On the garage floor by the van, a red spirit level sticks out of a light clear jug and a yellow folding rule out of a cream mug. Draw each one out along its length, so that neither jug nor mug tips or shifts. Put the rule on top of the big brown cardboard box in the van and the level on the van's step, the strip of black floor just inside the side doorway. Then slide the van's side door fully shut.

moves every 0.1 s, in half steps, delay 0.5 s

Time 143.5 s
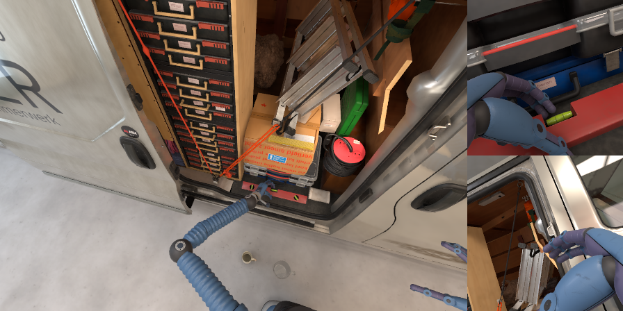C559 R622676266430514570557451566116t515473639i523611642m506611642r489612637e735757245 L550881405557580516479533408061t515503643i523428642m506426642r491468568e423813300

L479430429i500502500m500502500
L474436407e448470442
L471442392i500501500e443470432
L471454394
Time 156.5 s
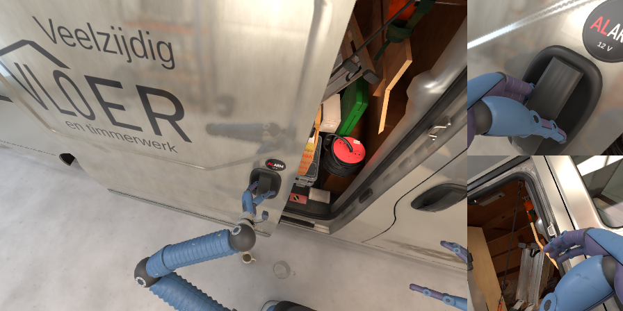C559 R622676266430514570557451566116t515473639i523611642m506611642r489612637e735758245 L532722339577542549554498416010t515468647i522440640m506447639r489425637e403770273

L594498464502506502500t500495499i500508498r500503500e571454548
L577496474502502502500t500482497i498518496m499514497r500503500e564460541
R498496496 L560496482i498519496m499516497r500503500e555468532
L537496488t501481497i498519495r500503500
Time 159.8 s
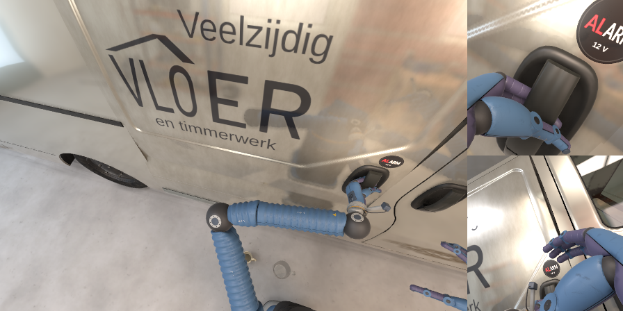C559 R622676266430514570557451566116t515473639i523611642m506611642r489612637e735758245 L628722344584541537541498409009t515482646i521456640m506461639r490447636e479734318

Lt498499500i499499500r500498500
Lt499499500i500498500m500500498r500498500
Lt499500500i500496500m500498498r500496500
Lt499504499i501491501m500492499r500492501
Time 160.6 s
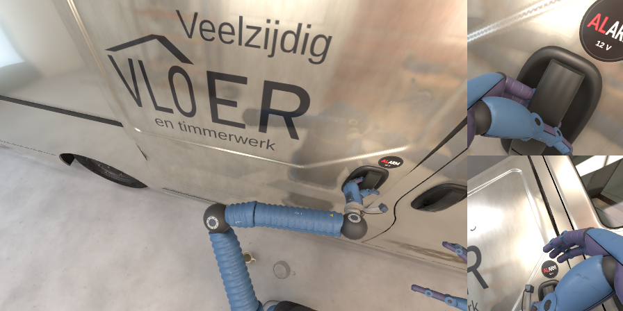C559 R622676266430514570557451566116t515473639i523611642m506611642r489611637e735757246 L626723343583542536540500409017t515487645i521454640m506457640r490445636e475734317

L474498495t501507499i502471502m500473503r500491501
L469498493t501508499i502470501m500470503r500493500
L469500489t500505499i502476500m500472502
L467498484t500501499m500477501e473506493
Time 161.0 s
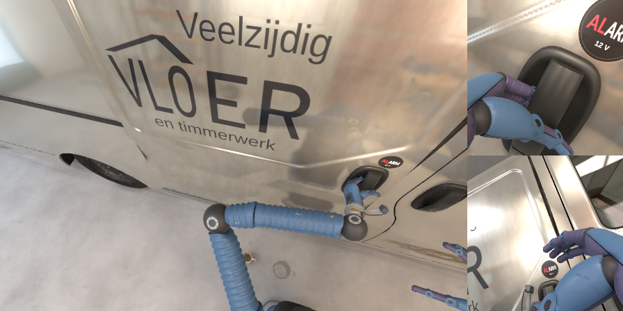C559 R622676265430514570557451566116t515473639i523611642m506611642r489612637e735757245 L626722342583542537540500409029t514492644i521446640m506450639r490437637e475733317

L464498478t500498500i501489500m501484501e467504488
L457496467i500496500m501490501r499505499
L454498457t500498500i499510501m501507502
L447494448t500497501i499515501m500515502r500501500
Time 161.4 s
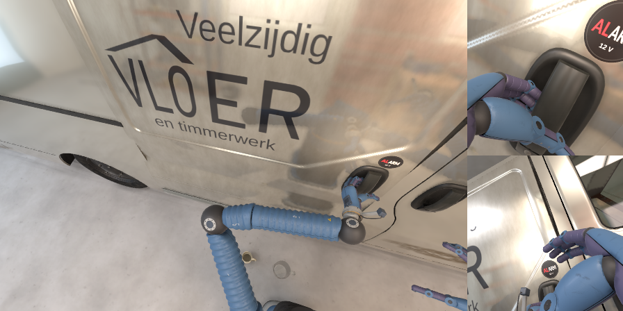C559 R622676266430514570557451566116t515473639i523611642m506611642r489612637e735758246 L622722339583542537541500409058t515499643i523424641m505428639r490426638e472734316

L444494442i499514501m500517501r500499500e454502479
L446496440t500497500m500511500e456498475
L454498443i500503500e462498478
L467500452t500497500m500502500
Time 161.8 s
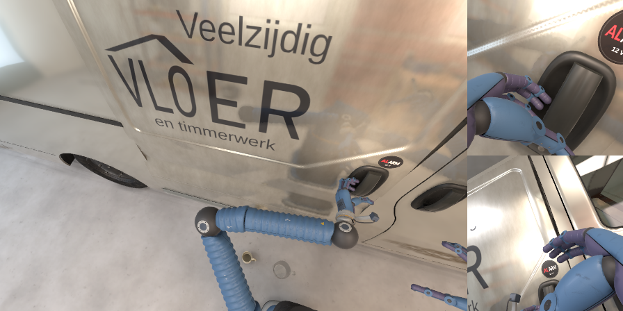C559 R622676266430514570557451566116t515473639i523611642m506611642r489612637e735757246 L616723335583542537541500409078t515499643i524408641m506406641r489424637e466734313

L478496465t499497501
L490498481t499498500
hold
hold
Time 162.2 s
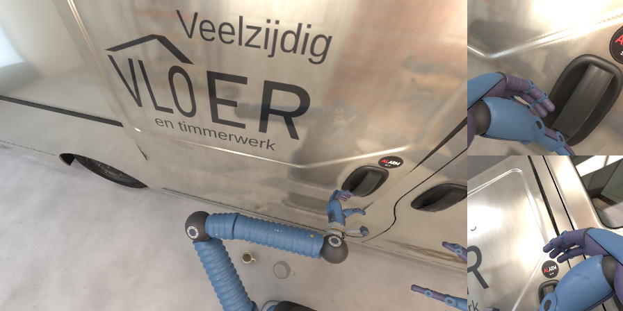C559 R622676266430514570557451566116t515473639i523611642m506611642r489612637e735757245 L605722324583542537540500409058t515496644i523424642m506423642r489424637e457734309

hold
L498496498
hold
hold
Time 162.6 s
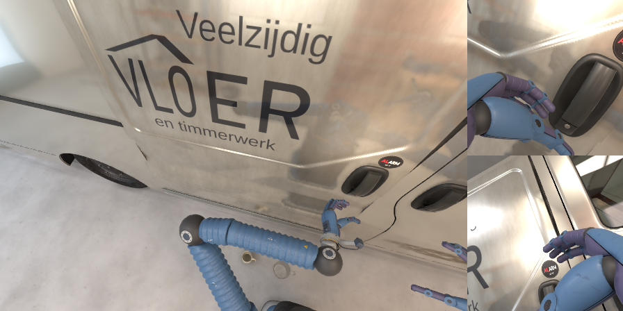C559 R622676266430514570557451566116t515473639i523611642m506611642r489612637e735757245 L600722317583542537540500409053t515493644i523425642m506425642r489424637e453734306

L496498498
L494498497
hold
hold
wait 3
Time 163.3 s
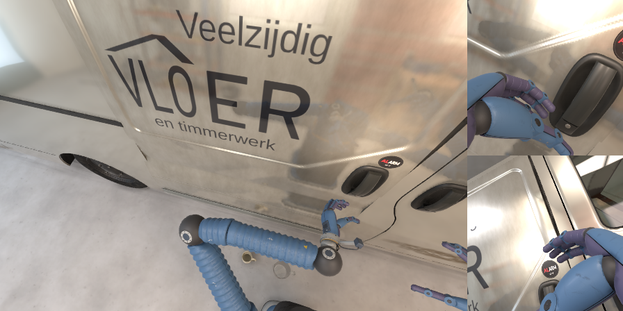C559 R622676266430514570557451566116t515473639i523611642m506611642r489612637e735757245 L600722317583542537540500408052t515492644i523425642m506425642r489424637e453734306

hold
hold
hold
hold
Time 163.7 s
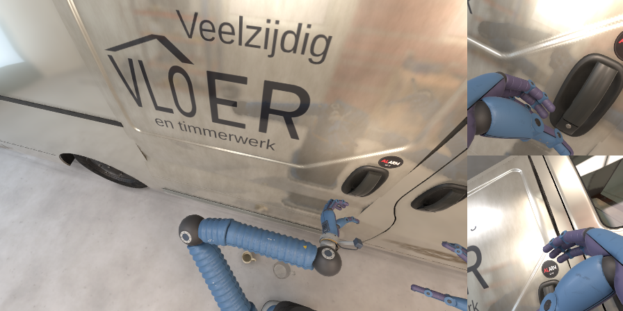C559 R622676266430514570557451566116t515473639i523611642m506611642r489612637e735757245 L599722317583542536540500408052t515492644i523425642m506425642r489424637e452734306

hold
hold
hold
hold
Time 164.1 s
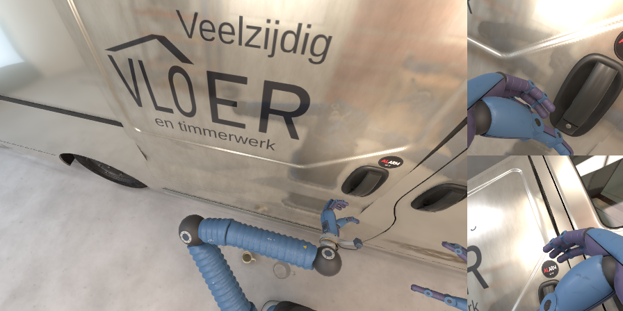C559 R622676266430514570557451566116t515473639i523611642m506611642r489612637e735757245 L599722317583542536540500408052t515492644i523425642m506425642r489424637e452734306

done
